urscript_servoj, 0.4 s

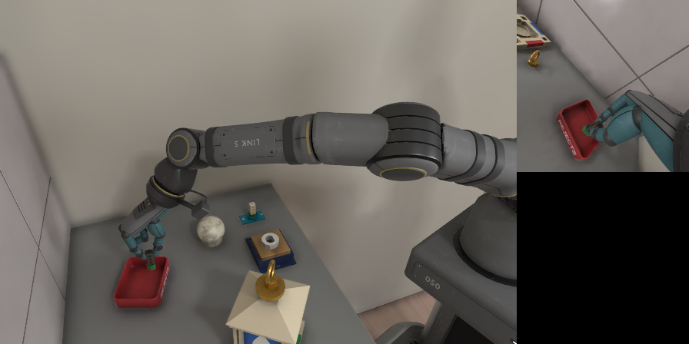R joints 21 63 -44 56 -108 -49 123, 567 -370 83, -1 0 -100, 96 -27 -1, 3, tips 13 26 104, 14 46 106, 5 37 53. Torso joints 518. Base. Camera 672 115 580, -48 -66 -58, -81 59 -1
servoj([0.3598, 1.1048, -0.7636, 0.9795, -1.8902, -0.8536, 2.1396])
rq_move(247)
set_thumb([0.013, 0.026, 0.104])
set_index([0.014, 0.046, 0.106])
set_middle([0.005, 0.037, 0.053])
set_torso([0.518])
set_base([0.000, 0.000, 0.0000])

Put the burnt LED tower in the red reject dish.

servoj([0.4096, 1.2067, -0.7778, 0.7780, -1.9069, -0.8836, 2.2441])
rq_move(255)
set_thumb([0.014, 0.038, 0.100])
set_index([0.015, 0.034, 0.101])
set_base([0.000, 0.000, 0.0007])
